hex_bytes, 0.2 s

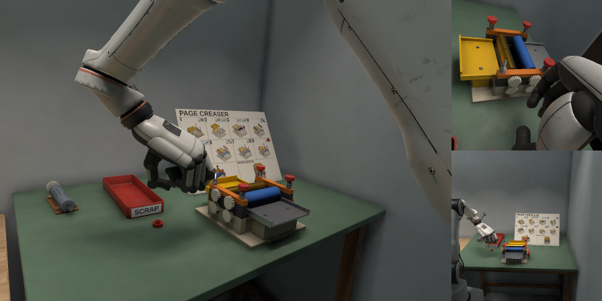R -88 233 618, -1 97 26, 100 0 3, 20, tips 24 38 155, 24 96 156, 8 62 105, -14 57 94, -31 55 84. Base. Camera 335, 2 20 98, 100 -8 0

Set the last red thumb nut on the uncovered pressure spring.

7C974490B88285D643DAF800800800800800800800800800800800800800800800800800800
